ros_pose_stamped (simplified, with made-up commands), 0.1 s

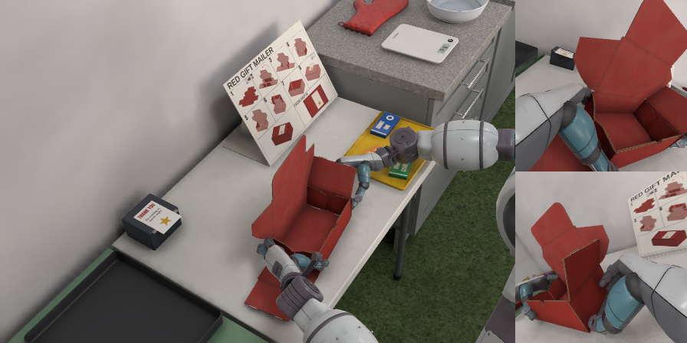R 623 -132 38, -6 87 -48, 97 17 18, 67, tips 21 15 153, 29 102 154, 6 101 154. L 613 95 38, 4 -81 -58, -100 -5 0, 119, tips 20 17 148, 29 -138 145, 6 -137 148. Base. Camera 22 942 1338, 46 -55 -69, -81 -58 -8
right_pose: {position: {x: 0.6232, y: -0.1319, z: 0.0379}, orientation: {x: -0.517, y: -0.689, z: -0.383, w: 0.334}}
right_gripper: {position: 0.0665}
right_thumb: {thumb_x: 0.0212, thumb_y: 0.0147, thumb_z: 0.1530}
right_index: {index_x: 0.0293, index_y: 0.1019, index_z: 0.1542}
right_middle: {middle_x: 0.0058, middle_y: 0.1014, middle_z: 0.1543}
left_pose: {position: {x: 0.6134, y: 0.0954, z: 0.0383}, orientation: {x: 0.644, y: -0.612, z: 0.333, w: 0.316}}
left_gripper: {position: 0.1190}
left_thumb: {thumb_x: 0.0199, thumb_y: 0.0174, thumb_z: 0.1482}
left_index: {index_x: 0.0292, index_y: -0.1384, index_z: 0.1446}
left_middle: {middle_x: 0.0057, middle_y: -0.1371, middle_z: 0.1479}
base: {forward: 0.0000, left: 0.0000, turn_left: 0.000}

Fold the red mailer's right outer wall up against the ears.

right_pose: {position: {x: 0.6245, y: -0.1310, z: 0.0459}, orientation: {x: -0.465, y: -0.725, z: -0.397, w: 0.318}}
right_gripper: {position: 0.0632}
right_thumb: {thumb_x: 0.0213, thumb_y: 0.0147, thumb_z: 0.1530}
right_index: {index_x: 0.0312, index_y: 0.0942, index_z: 0.1552}
right_middle: {middle_x: 0.0058, middle_y: 0.1018, middle_z: 0.1543}
left_pose: {position: {x: 0.6153, y: 0.0923, z: 0.0387}, orientation: {x: 0.649, y: -0.607, z: 0.336, w: 0.313}}
left_thumb: {thumb_x: 0.0255, thumb_y: -0.0150, thumb_z: 0.1541}
left_index: {index_x: 0.0289, index_y: -0.1250, index_z: 0.1499}
left_middle: {middle_x: 0.0060, middle_y: -0.1291, middle_z: 0.1495}
base: {forward: 0.0002, left: 0.0002, turn_left: 0.001}
